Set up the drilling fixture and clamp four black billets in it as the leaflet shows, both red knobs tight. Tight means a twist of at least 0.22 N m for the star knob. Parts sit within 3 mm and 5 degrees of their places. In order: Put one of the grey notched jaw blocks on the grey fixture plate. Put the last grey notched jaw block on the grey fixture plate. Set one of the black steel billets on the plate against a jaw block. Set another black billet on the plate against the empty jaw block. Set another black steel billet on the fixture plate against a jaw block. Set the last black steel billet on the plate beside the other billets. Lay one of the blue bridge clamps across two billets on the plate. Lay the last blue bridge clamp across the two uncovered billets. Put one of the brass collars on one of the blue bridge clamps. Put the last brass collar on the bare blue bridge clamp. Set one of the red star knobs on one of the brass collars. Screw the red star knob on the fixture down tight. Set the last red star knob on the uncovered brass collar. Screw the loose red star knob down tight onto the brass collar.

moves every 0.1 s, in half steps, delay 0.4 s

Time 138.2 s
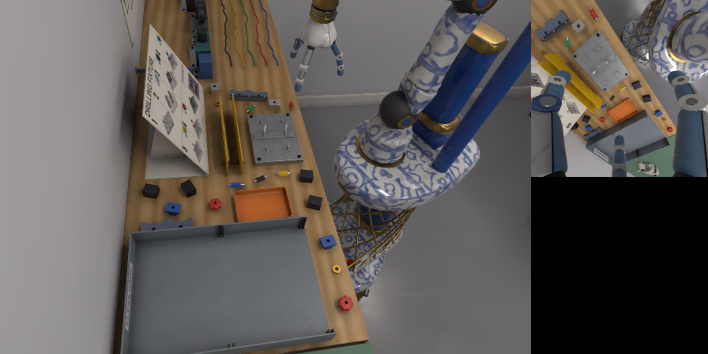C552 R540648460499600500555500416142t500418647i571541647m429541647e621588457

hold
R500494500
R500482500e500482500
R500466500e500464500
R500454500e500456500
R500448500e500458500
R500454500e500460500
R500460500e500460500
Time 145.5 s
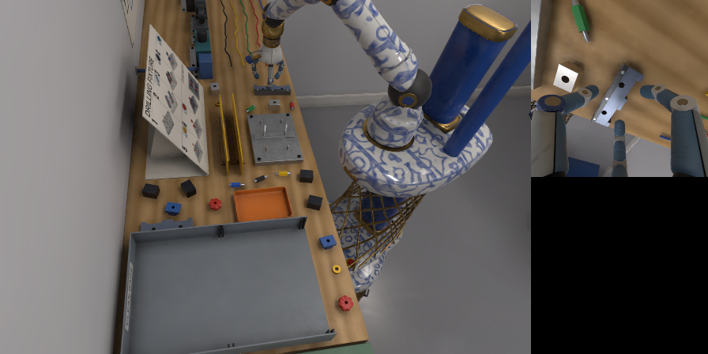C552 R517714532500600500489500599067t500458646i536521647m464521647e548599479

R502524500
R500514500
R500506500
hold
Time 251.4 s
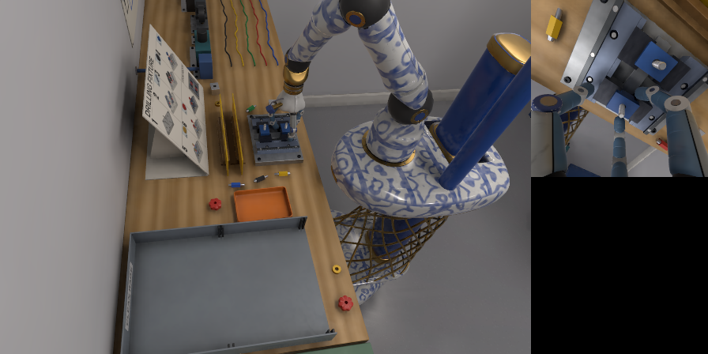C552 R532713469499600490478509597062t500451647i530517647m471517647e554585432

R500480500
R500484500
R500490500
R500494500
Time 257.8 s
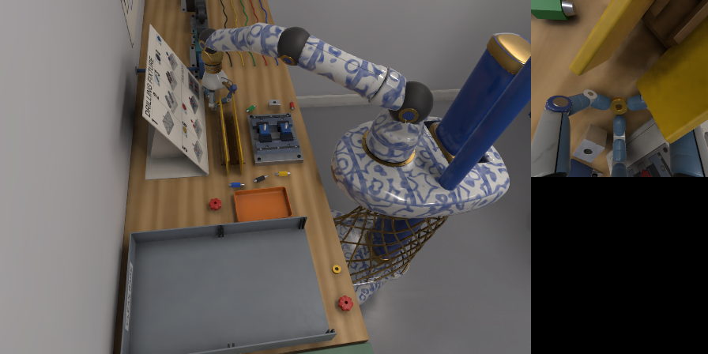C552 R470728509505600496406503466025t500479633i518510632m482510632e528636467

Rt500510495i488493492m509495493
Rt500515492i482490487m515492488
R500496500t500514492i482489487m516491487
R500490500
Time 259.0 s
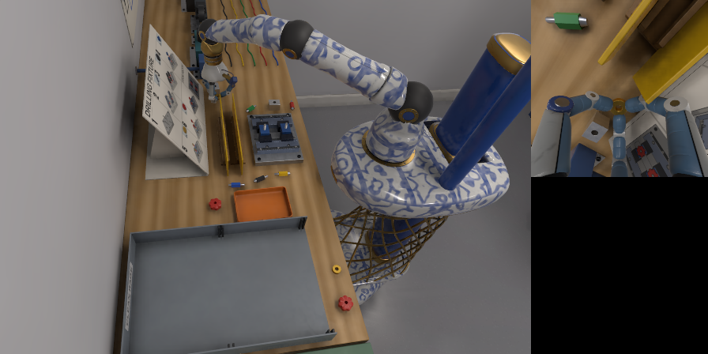C552 R470718509505600496406503466018t500481632i514509632m487507632e529630467

R554454445t500513491i483489486m517491486
R568472431
R578488424
R583496418e551430437
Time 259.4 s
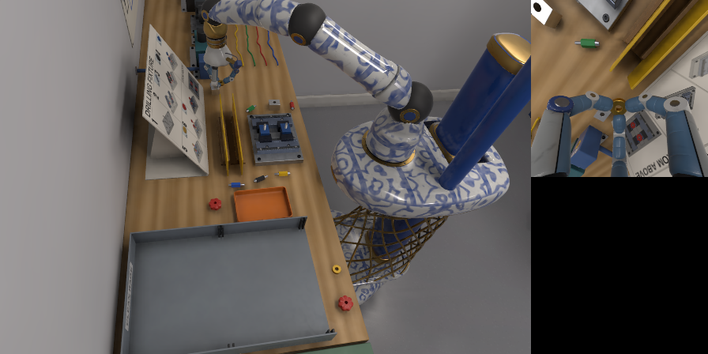C552 R476699504505600496406503466018t500481632i514509632m487507632e534612458

R583506416
R579516420
R572524429
R561530440
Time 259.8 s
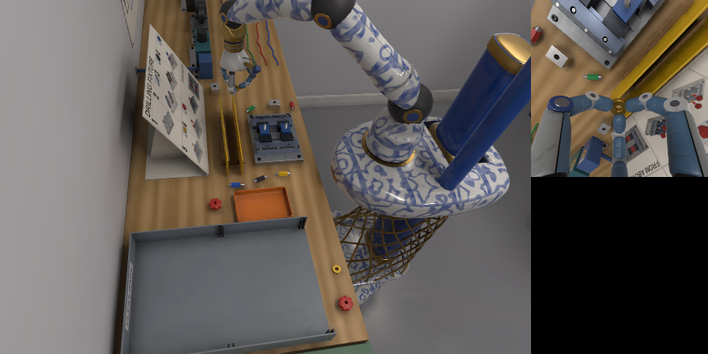C552 R490695490504600496406502466018t500482632i514510632m487507632e542597449

R547532453
R534532467
R520528480
R509518489t500509494i488490490m513494490
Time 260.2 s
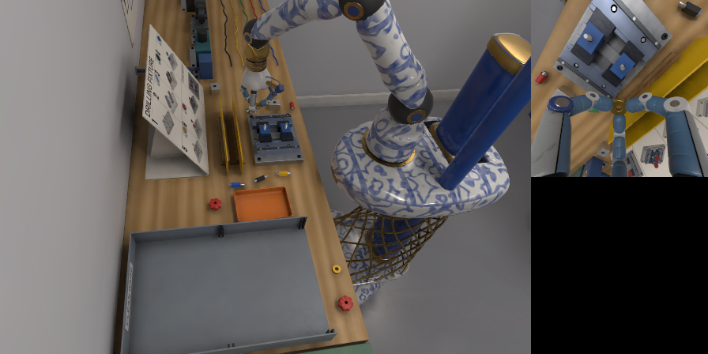C552 R508700472504600496406503466018t500482632i514510632m487507632e555585438

R504510496t500509495i489491491m513495491
R502504500500502500500
R500500500
hold
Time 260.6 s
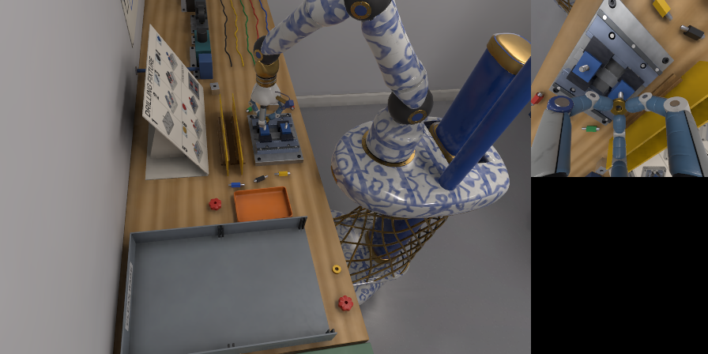C552 R513705467505600496406503465018t500482632i514510632m487507632e556584436

hold
R496504500507500489500
R492510497514498479500
R492514497510498485500t500510493i487491490m513494490
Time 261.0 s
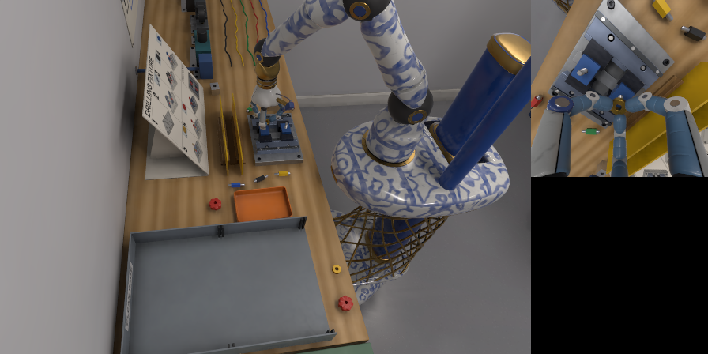C552 R514706467505600496406503466018t500481632i514509632m487508632e555585436

R498514500
hold
R500502500502500500500
hold
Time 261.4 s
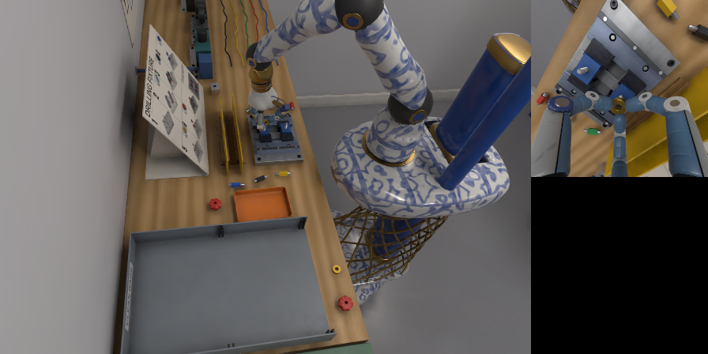C552 R513708467514599502407514466018t500481633i514509632m487508632e552588433

hold
R500506500
R500514500
R500518500
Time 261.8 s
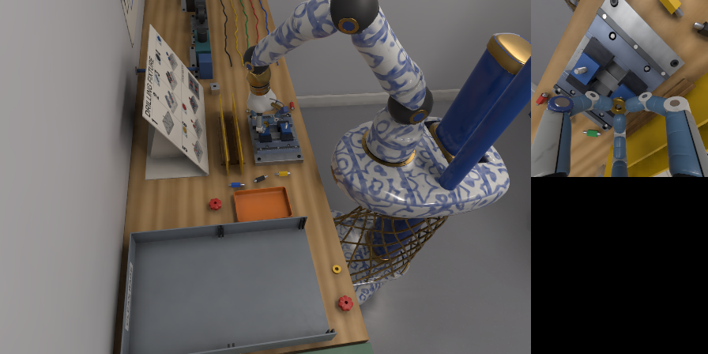C552 R513709467515599503407515466018t500481633i514509632m487508632e550589432

R500518500
R500510500
hold
hold
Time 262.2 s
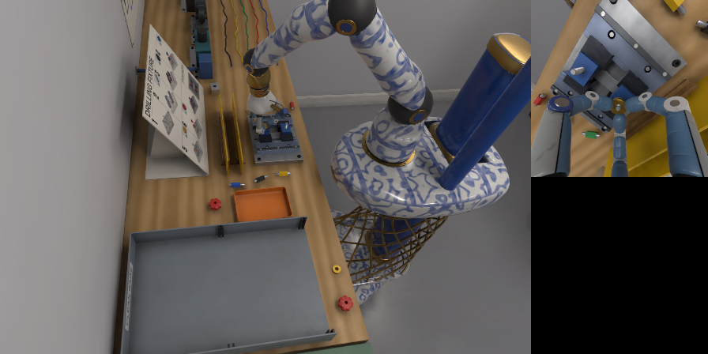C552 R513712467515599503407515466018t500481633i514509632m487508632e548591432

Rt500506496i493495495m507496495
Rt500500501i499500500m501500500
Rt500499500i501500500m499500500
Rt500498500i502501500m498501500
Rt500497500i502501500m498501500
Rt500496500i502502500m497502500
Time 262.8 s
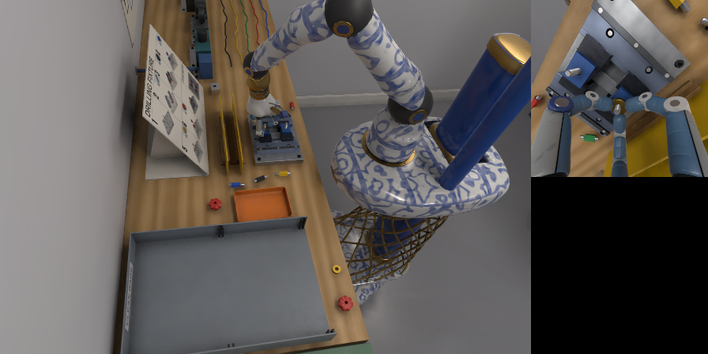C552 R513713467515599503407515466018t500481632i514509632m487508632e547591432

Rt500496500i504502500m494503500
Rt500498500
R500500500i503501500m496502501
hold
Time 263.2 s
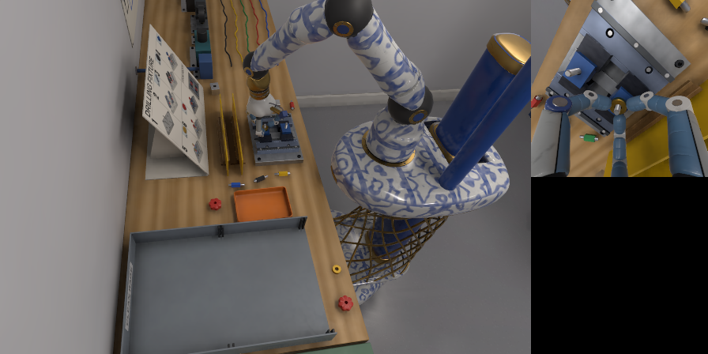C552 R513713467515599503407515466023t500478633i517510633m485509632e547591432

R500498500
R500494500
R500486500
R500476498
R505468488e519482488
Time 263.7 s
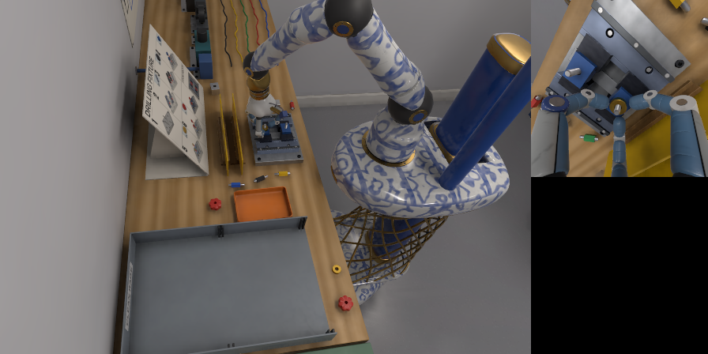C552 R513713467515599503407515466031t500476633i520512633m480512632e547591432

R513466475e528478481
R518468460500500502500e538472480
R526470444e547468477
R534476427498500502500e553468473
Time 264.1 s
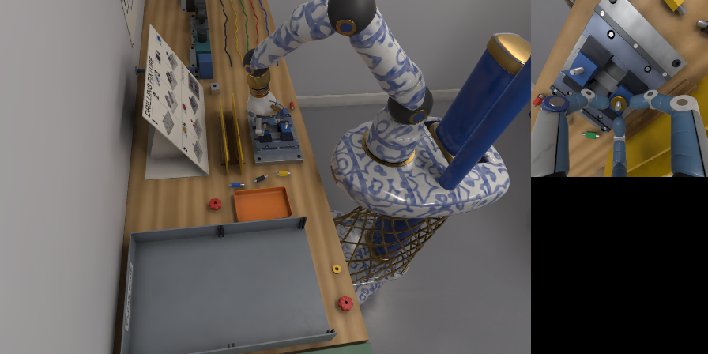C552 R513709467515599503407515466032t500476633i520512633m480512633e550589431

R540486412498500504500
R545492400
R547496394500500502500
R550500391500500502500
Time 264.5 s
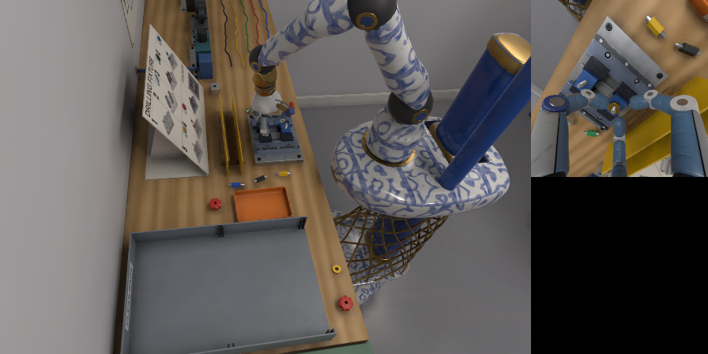C552 R518702456513599503407513466032t500476633i520512633m480512633e561582426

R552500391498500504500
R552500393
R549500395498500502500
R548500392498498504500
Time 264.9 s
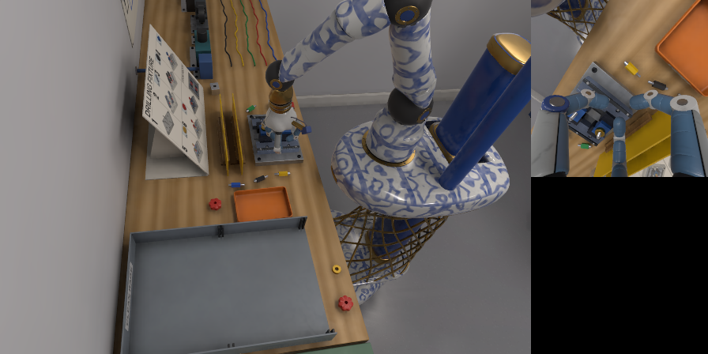C552 R528701434510599503407510466032t500476633i520512633m480512633e574576420

R548498390498498504500
R550500391498500504500
R550500391e532504467
R550502393498500502500e530508461
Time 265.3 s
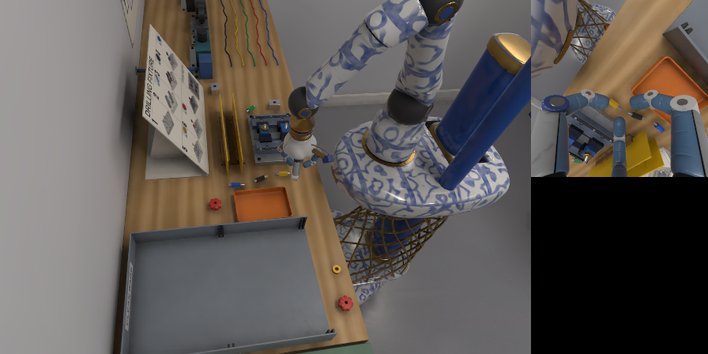C552 R538701414508600502406508466032t500476633i520512633m480512633e582574418

R547506394498500504500e525510458
R545514396498500504500
R543526402498498504500
R537536413
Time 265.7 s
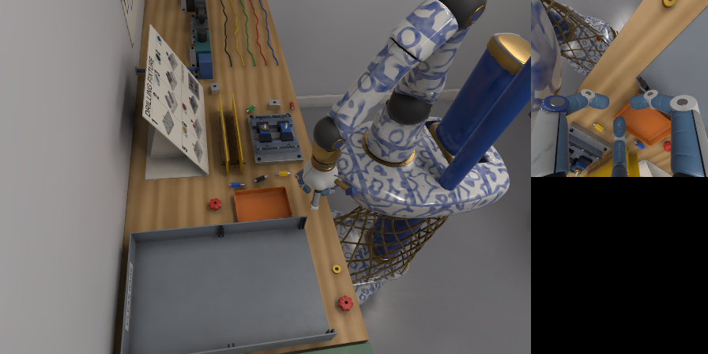C552 R549701390505600502406505465032t500476633i520512633m480512633e590574412

R532540429496500502500
R522540446
R516540461498500502500
R509532475
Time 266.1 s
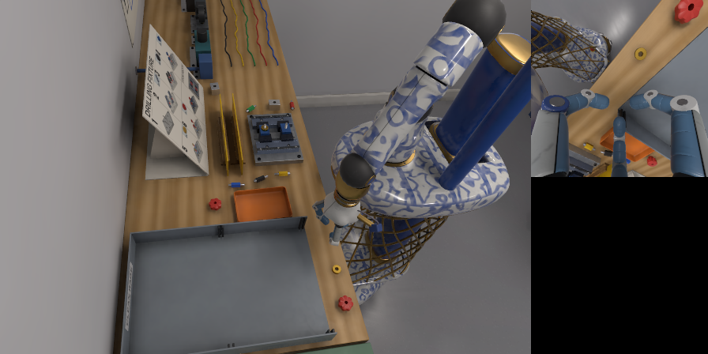C552 R561706365501600501406502465032t500476633i520512633m480512633e595579398

R503520486
R500510496
hold
hold
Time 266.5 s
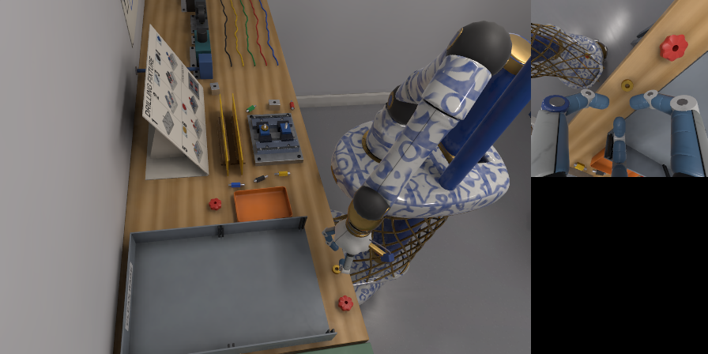C552 R566714355500600501406500465032t500476633i520512633m480512633e596585388

hold
R496506500t500499500i501500500m499501500
R494514497
R490526495
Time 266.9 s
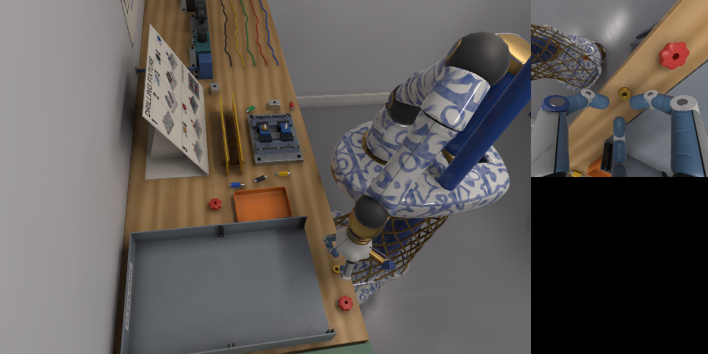C552 R566716354500600500406500465032t500476633i520512633m480512633e596586387

R488534495
R492538497
R496536500
R498528500
R498516500
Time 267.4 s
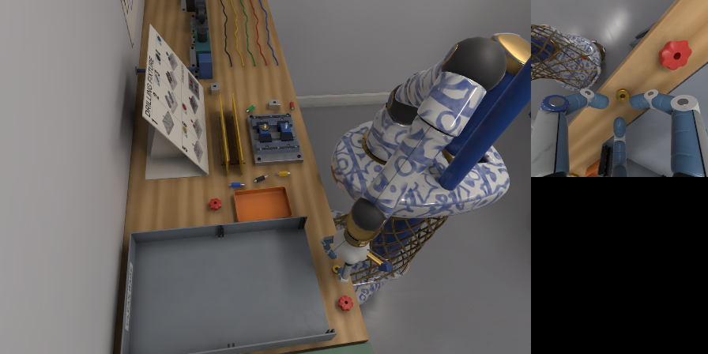C552 R565721353500600500406500465033t500475633i521512633m479513633e593589384

R500508500
hold
hold
Rt500505500i496498500m504497500
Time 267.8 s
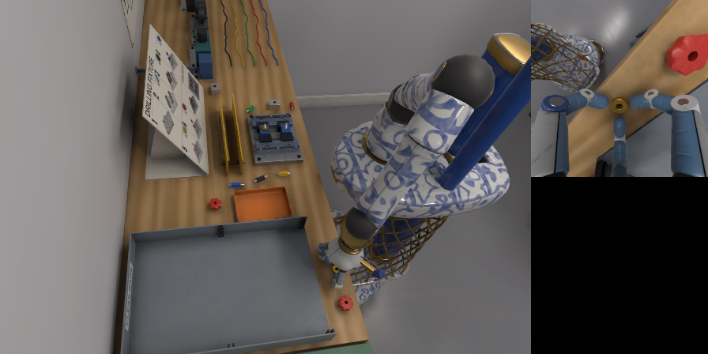C552 R564728353500600500406500465034t500475633i521512633m479513633e590593380

hold
Rt500505500
Rt500503500i496498500m504498500
Rt500503500m504498500
Rt500503500i496498500
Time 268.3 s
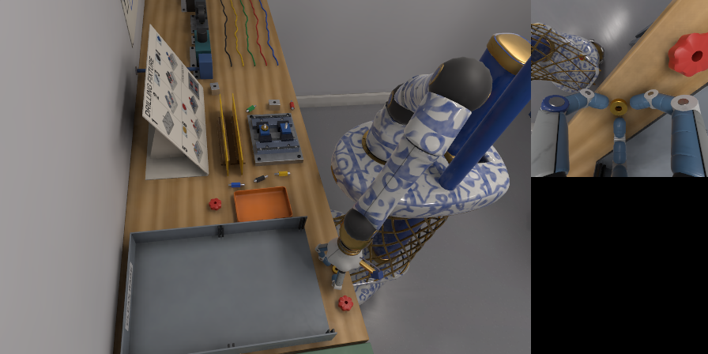C552 R564728353500600500406500465029t500478632i520511632m480511632e589593380

Rt500499500i500499500m501500500
Rt500504497i493496495m507496495
Rt500509494i486492490m514492490
Rt500513491i482490486m518490486
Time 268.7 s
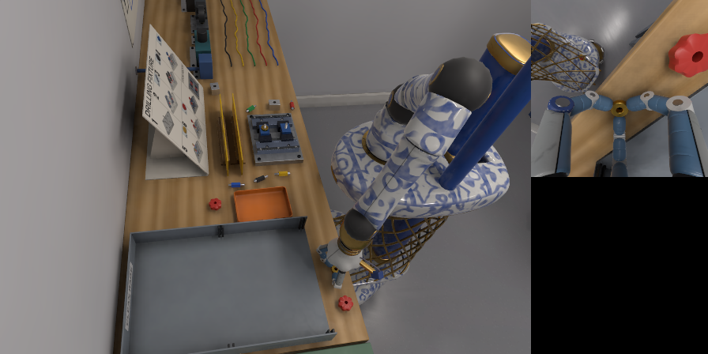C552 R564728352500600500406500465020t500482633i516509632m484509632e589593380

R500496502m516491487
R498490504t500512492
R495482510i483491488
R492470517
R485458531
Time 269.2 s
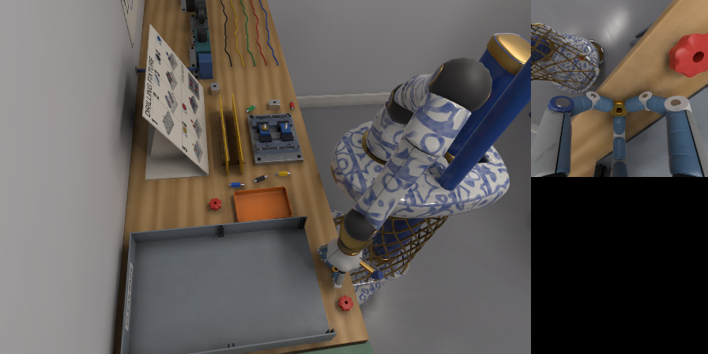C552 R564728353500600500406500465018t500482631i515508631m486508631e589593380

R477448544
R468442557
R460442570
R455452584e495466562
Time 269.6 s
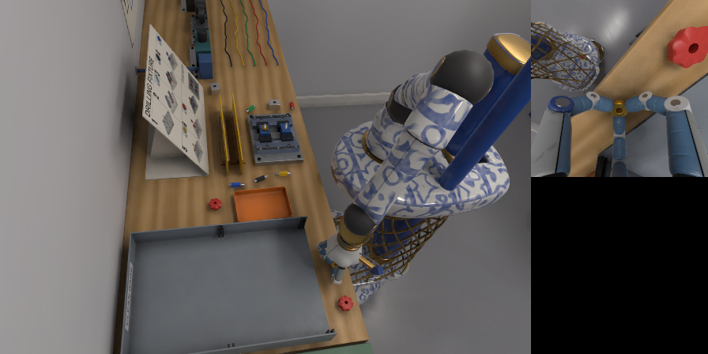C552 R562723355500600500406500465018t500483631i515508631m486508631e590588385

R450462593e490472557
R445474599e480480552
R443486603e473488545
R444492607e471492541
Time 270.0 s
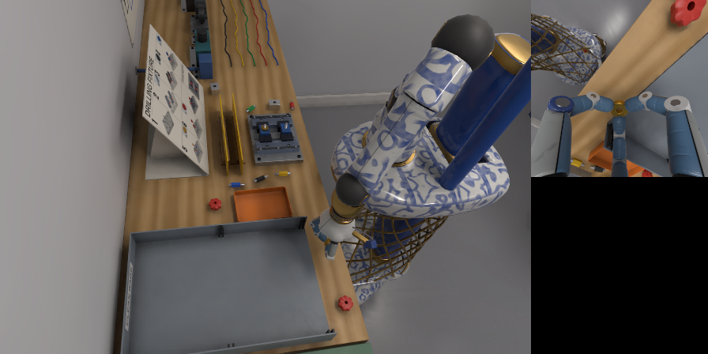C552 R555711369500600499406500465018t500483631i515508631m486508631e589579399

R450494609500502500500e472494539
R460498612
R466498615502500500500
R475496618
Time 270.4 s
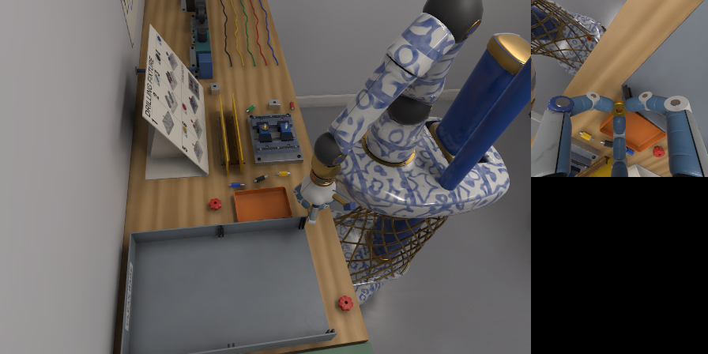C552 R542706390500600499406500465018t500483631i515508631m486508631e584576411

R483496619
R491496620
R495498622
R497498620
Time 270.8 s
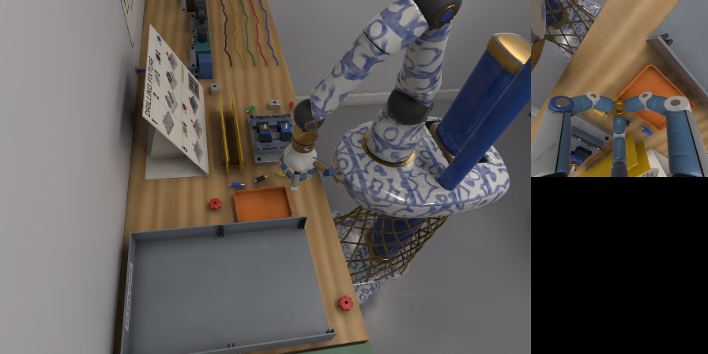C552 R534705415500600499406500465018t500483631i515508631m486508631e578574420

R497498618
R496502610
R496504596
R498506576
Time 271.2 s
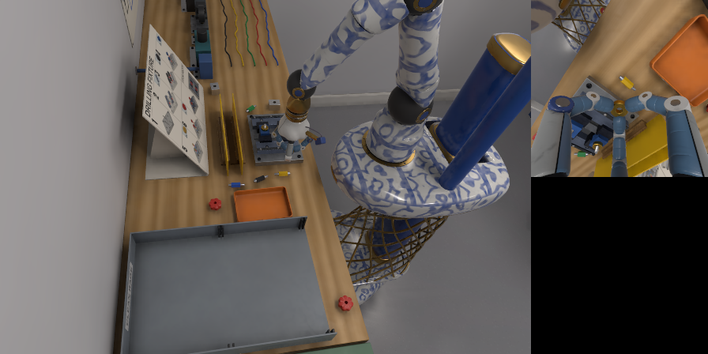C552 R532704438500600499406500465018t500483631i515508631m486508631e576574428

R500508556
R498508536e481510508
R498506520
R499504508
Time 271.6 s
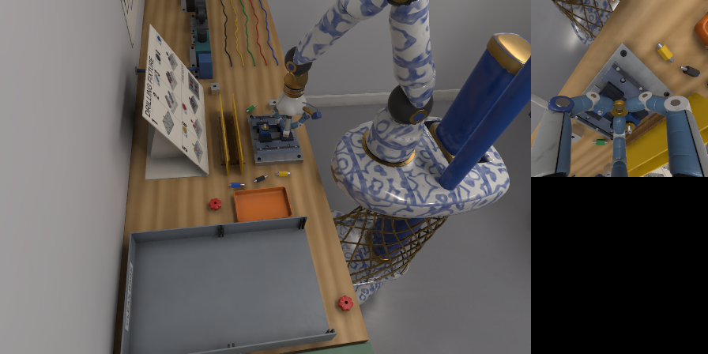C552 R531705463500600499406500465018t500483631i515508631m486508631e569576438

hold
hold
hold
R502508498500502502500
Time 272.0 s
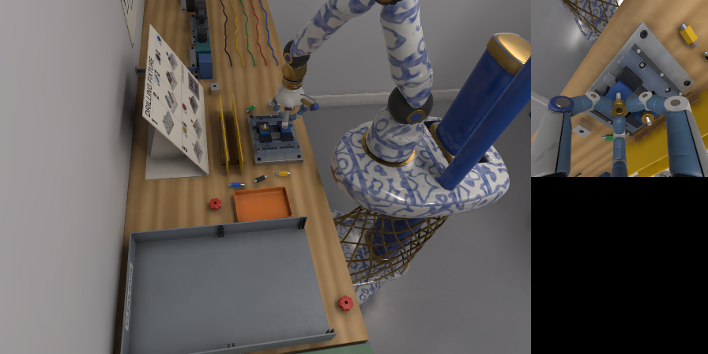C552 R530706470500600500406500465018t500483631i515508631m486508631e566577440

R504516496
R502518496
R500514498
R500508500
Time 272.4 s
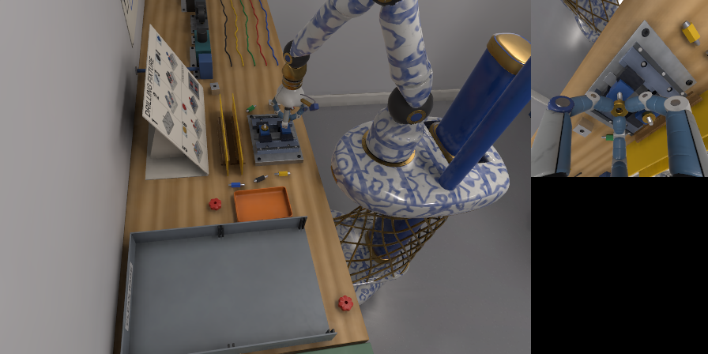C552 R531707470500600500406500466018t500483631i515508631m486508631e566578440

hold
hold
hold
R500506500i483490487m516490488
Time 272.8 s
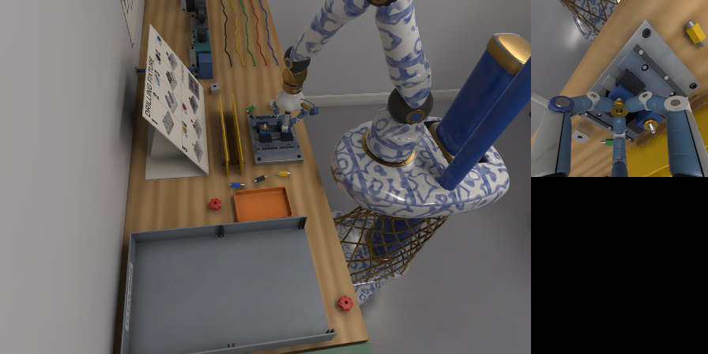C552 R531710470499600500406499466018t500483631i515508631m486508631e564579441

R500514500
R500518500
R498518500
R500510500
hold
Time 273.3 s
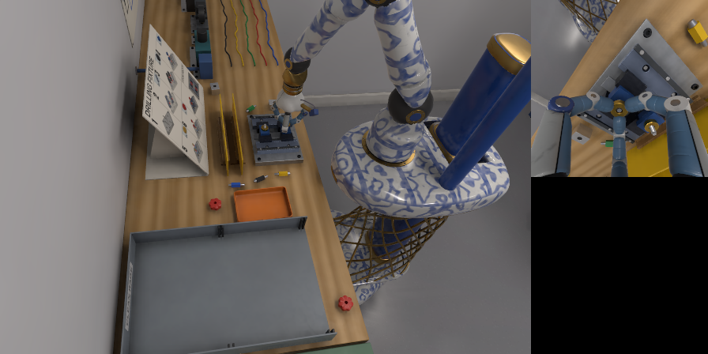C552 R531712470500600500406499466018t500482631i515508631m486508631e563580441

R500502500
hold
Rt500509494i487492490m512492491
Rt500503498i495497497m505497497
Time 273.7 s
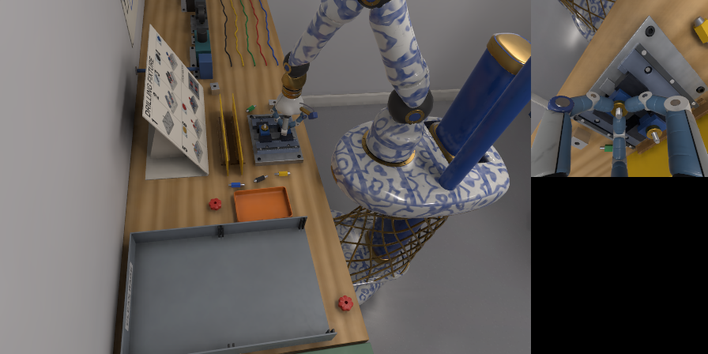C552 R531714470499600500406499466018t500482631i515508631m486508631e561581442

Rt500499500i500500501m500500501
Rt500499500i501501500m499501500
Rt500498500i502501500m498501500
Rt500498500i502501500m498502500
Rt500496500i504502500m496502500
Rt500496500i504503500
Rt500496501i504503501m496502501
Rt500499500m497502501
hold
R500498500t500501500
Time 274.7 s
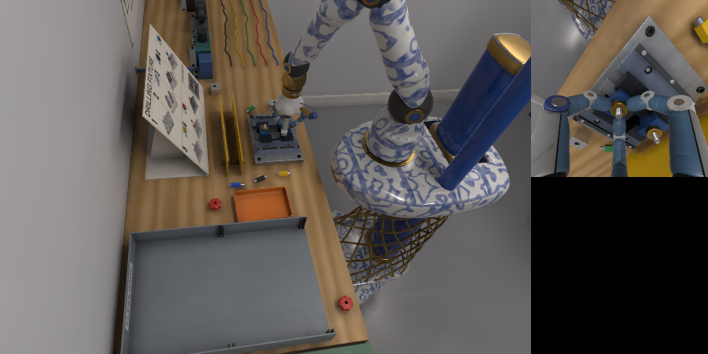C552 R531714470499600500406499466026t500477631i518510631m482510631e561581442

R500494500
R500488500i500500501
R500484500m500500501
R500484500t500500501
R500486500m500500501
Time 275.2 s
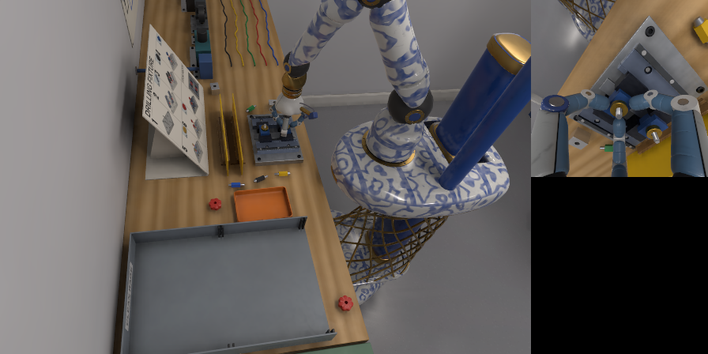C552 R531714470499600500406499466031t500477631i521512632m480511631e561580442

R500488500t500499501
R500490500
hold
hold
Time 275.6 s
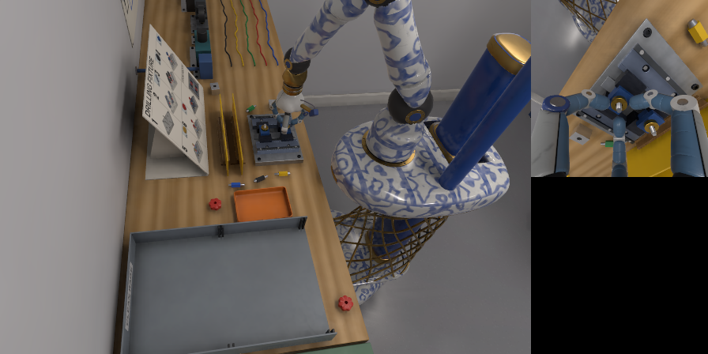C552 R531710470499600500406499466031t500477632i520512632m480512632e564579441

hold
Rt500498502i502501502m498502502
Rt500486511i513507511m487508511
Rt500465516i531518516m469518516
Rt500451511i541524512m459523512
Rt500460503i536521503m464520503
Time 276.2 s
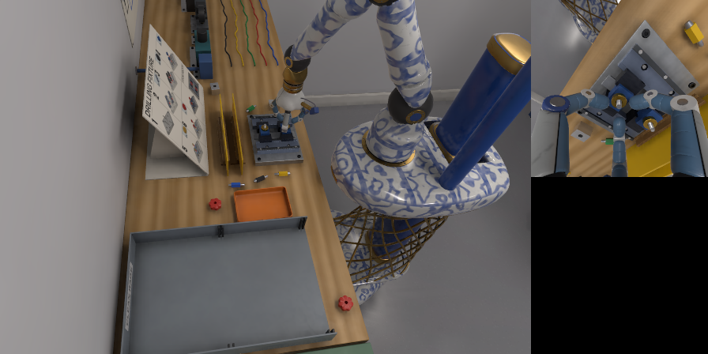C552 R531709470499600500406499466032t500476633i520512632m479512633e565578441

Rt500477498i522513498m478513498
Rt500491498
hold
hold
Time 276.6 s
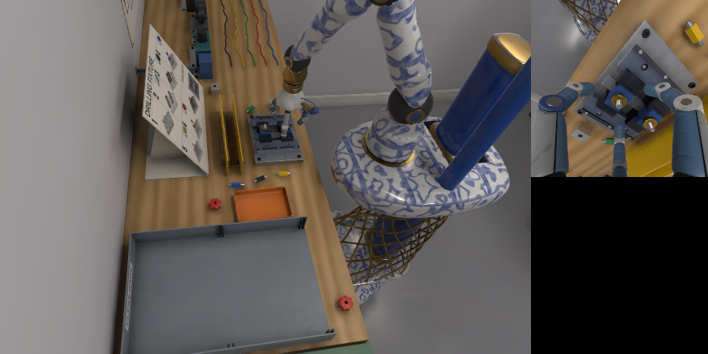C552 R531709470499600500406499466115t500433649i556532649m444532650e565578441

R496494496t500508500i495497500m505497500
R491486489500498500500t500513500i490494500m510494500
R484474476i491494499m509495499
R476464465500496500500t500508499i491495499m508495499
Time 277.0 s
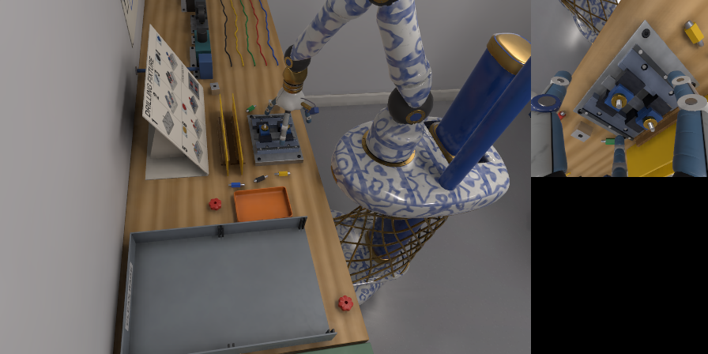C552 R531709470499600500406499466142t500418647i571541647m429541647e565578441

R465460450500494500500t500505499i491495499m509495499
R454460439500492498500t500505500i489494500m510494500
R446462426500490498500t500505500i489494500m510494500
R439470415498490500500t500507500i489494500m511494500
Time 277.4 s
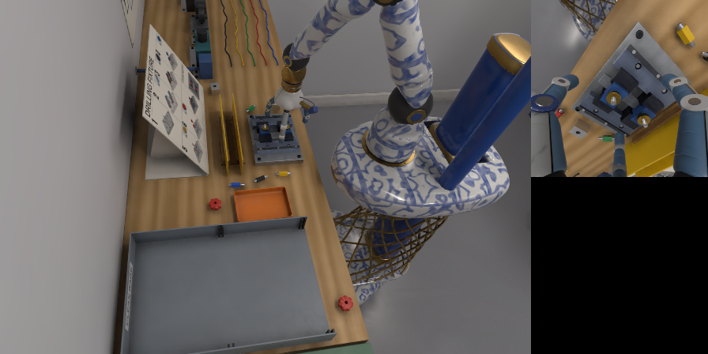C552 R528705466499600500406499465124t500431647i561535647m439535647e569576437

R433482406498488500500t500508500i489494500m510494500
R430492404500488500500t500508500i489494500m510494500e473520455
R428496402500488500500t500508500i490494500m510494500e467526452
R428500400498488502500t500508500i490494500m510494500e465528454
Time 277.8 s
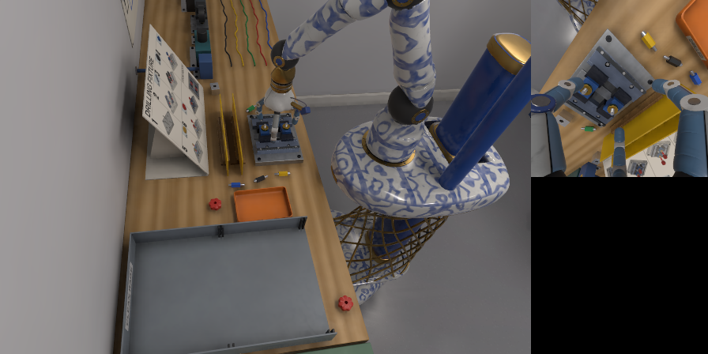C552 R518696451500600500409500459100t500438647i548528646m451528647e571576430

R432508404498488502500t500508500i495497500m510494500
R433516406498488502500t500511500i496498500m504497500
R435528413498488502500t500512500i497498500m504498500
R440538419500490502500t500512500i497498500
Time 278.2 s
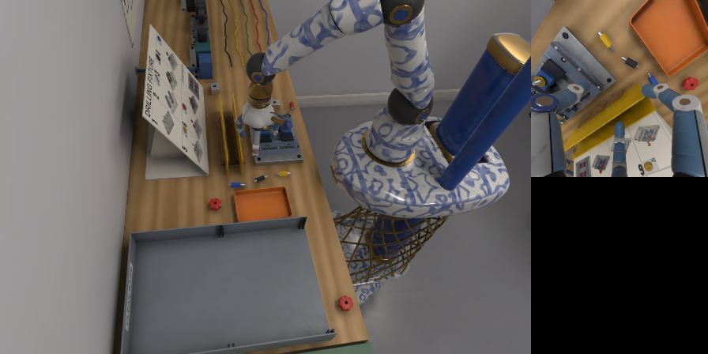C552 R503694430501600501413501451074t500448647i536521646m463521647e564581420

R449546432500492502500t500504499i492495498m510495498
R460550445498494502500t500501500i499499500m501499500
R470548463498494502500t500504499i496498499m504498499
R478540476t500502501i503502501m497502501
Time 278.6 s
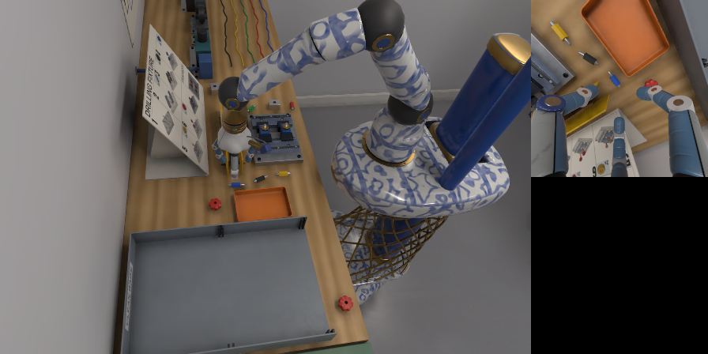C552 R490698412501600500417501444058t500460647i531518646m469517647e556588413

R487528487
R495516493
Rm498501500
hold
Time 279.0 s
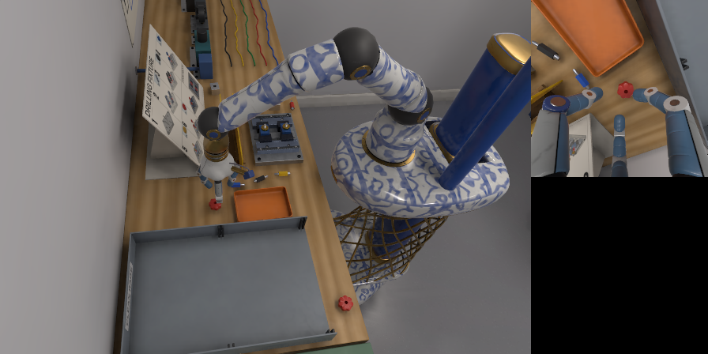C552 R481709398501600500420501439046t500467646i526515646m475515646e546601405

R500500502
hold
hold
hold
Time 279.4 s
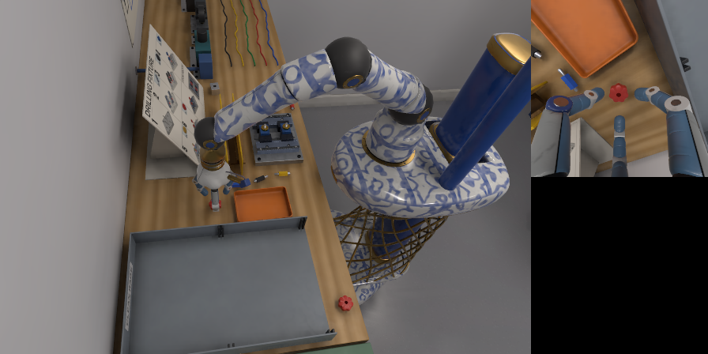C552 R480712397500600500420500439050t500467647i529517646m472517647e545603405

R498504502
R498512502
R496520502500502500500
R496528504
R498532504500502500500
R498530502
